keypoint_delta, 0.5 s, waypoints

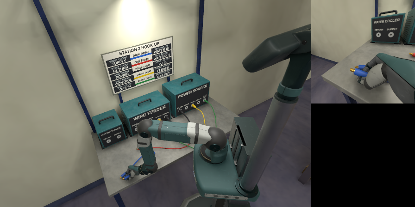R -316 1115 637, -59 70 -40, -56 -1 83, 0, tips 16 40 122, 19 50 123, 7 45 63. Base. Camera 1977, -6 59 80, 100 10 0

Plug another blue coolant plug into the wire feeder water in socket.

R499502494497495498497496498t500509497i500491497m500500500 B500500500
